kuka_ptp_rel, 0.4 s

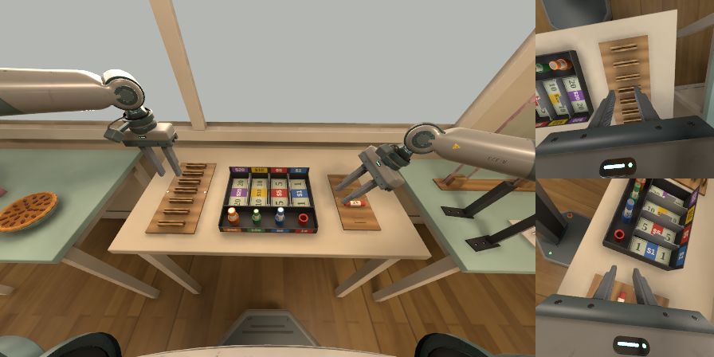R joints 92 67 -99 118 -72 61 -57, 507 -250 109, 0 49 -87, 98 18 11, 38. L joints 118 54 -120 111 103 -78 51, 555 325 168, 0 0 -100, 1 100 0, 44. Torso joints 678. Base. Head 0 47. Camera 135 0 584, 68 0 -73, 0 -100 0

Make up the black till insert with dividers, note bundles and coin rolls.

R: PTP_REL {A1 -9.69, A2 5.11, A3 3.83, A4 -14.32, A5 22.29, A6 1.42, A7 -22.65}
